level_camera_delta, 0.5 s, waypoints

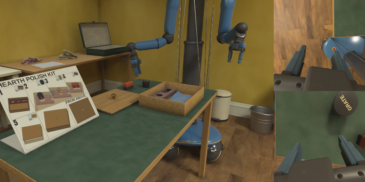R 9 401 1707, 24 97 -6, -25 0 -97, 84. L 668 257 1461, -14 98 -14, -68 0 73, 60. Base. Camera 1245, 0 31 95, 100 1 0

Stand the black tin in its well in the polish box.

R553504409500500501500 B500500500
